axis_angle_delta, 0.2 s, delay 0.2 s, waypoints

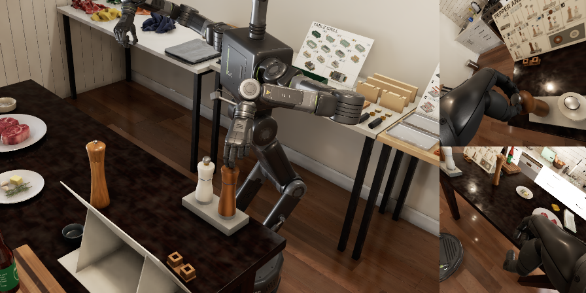R 372 -400 302, -16 20 -97, 76 64 0, 15, tips 17 26 107, 18 68 107, 6 44 74, -10 40 66, -21 39 60. L 319 473 240, 0 0 -100, -65 -76 0, 17, tips 15 -29 124, 24 -62 126, 7 -59 125, -10 -40 60, -21 -40 55. Base. Camera 941 1566 1056, -40 -76 -52, -90 43 7

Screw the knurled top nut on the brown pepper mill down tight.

right position: -0.1 0.0 0.0; gripper: 1.5; thumb: 0.0 0.0 0.0; index: 0.0 0.0 0.0; middle: 0.0 0.0 0.0; ring: 0.0 0.0 0.0; little: 0.0 0.0 0.0
left position: -0.2 0.0 0.0; rotation: -0.01 0.00 -1.00 62.3; gripper: 0.1; thumb: 0.1 -1.7 -0.6; index: -0.2 1.1 -0.4; middle: -0.1 0.6 -0.3; ring: -0.1 -0.2 -0.4; little: 0.0 -0.1 -0.3
base: 0.0 0.0 0.0
